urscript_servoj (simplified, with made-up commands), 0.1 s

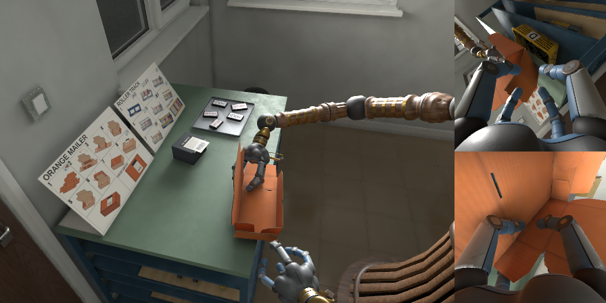R joints 52 59 -85 85 109 -56 -22, 770 -98 853, 15 84 -52, 73 26 64, 39, tips 0 -27 177, 31 0 179, 0 32 179, -31 2 179. L joints 97 44 -100 124 83 -53 -31, 602 200 887, 49 -76 -43, -36 27 -89, 59, tips 0 40 179, 40 0 179, -1 -39 178, -39 0 179. Torso joints 258. Base. Camera 616 713 1783, 20 -72 -67, -97 -25 -2
right: servoj([0.9031, 1.0375, -1.4834, 1.4776, 1.9089, -0.9857, -0.3873])
right: rq_move(203)
right: set_thumb([0.000, -0.027, 0.177])
right: set_index([0.031, 0.000, 0.179])
right: set_middle([0.000, 0.032, 0.179])
right: set_ring([-0.031, 0.002, 0.179])
left: servoj([1.6994, 0.7721, -1.7474, 2.1726, 1.4572, -0.9318, -0.5357])
left: rq_move(177)
left: set_thumb([0.000, 0.040, 0.179])
left: set_index([0.040, 0.000, 0.179])
left: set_middle([-0.001, -0.039, 0.178])
left: set_ring([-0.039, 0.000, 0.179])
set_torso([0.258])
set_base([0.000, 0.000, 0.0000])

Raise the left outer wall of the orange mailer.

right: servoj([0.9061, 1.0171, -1.4814, 1.4697, 1.9125, -0.9816, -0.4163])
right: rq_move(196)
right: set_thumb([0.000, -0.032, 0.178])
right: set_middle([0.000, 0.031, 0.179])
right: set_ring([-0.031, 0.000, 0.179])
left: servoj([1.6744, 0.7389, -1.7821, 2.1960, 1.3488, -0.9046, -0.4545])
left: set_thumb([0.000, 0.039, 0.179])
left: set_middle([0.000, -0.039, 0.178])
set_base([0.000, 0.000, 0.0001])
